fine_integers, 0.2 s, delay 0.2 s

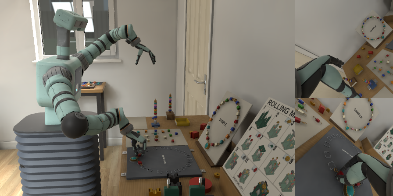R 398 -274 23, 0 0 -100, 94 -34 0, 3, tips 13 28 104, 13 51 105, 6 36 58. L 458 134 392, 0 0 -100, -100 0 0, 81, tips 13 10 103, 18 -89 104, 3 -90 105. Base. Camera 352 -1386 567, 7 97 -24, 100 -8 -1
39778,-27394,2314,25676,18053,-66,336,1270,2798,10448,1299,5145,10532,561,3644,5839,45755,13433,39163,22206,-22185,-30,8060,1271,1033,10331,1784,-8904,10426,344,-8953,10525,0,0,0

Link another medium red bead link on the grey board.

39795,-27427,2299,25679,18055,-53,617,1281,2567,10450,1291,5390,10512,555,3660,5799,45738,13413,39180,22206,-22185,-22,8060,1271,1033,10331,1784,-8904,10426,344,-8953,10525,1,0,1
